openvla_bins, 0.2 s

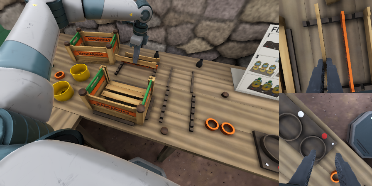R 535 160 307, 0 59 81, -96 23 -17, 46. L -23 -194 712, -14 57 81, 31 -75 59, 7. Base. Head 24 53. Camera 561, 0 -59 -80

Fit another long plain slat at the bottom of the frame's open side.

128 128 128 128 128 128 91 117 139 86 118 124 131 0 128 128 128 128 128
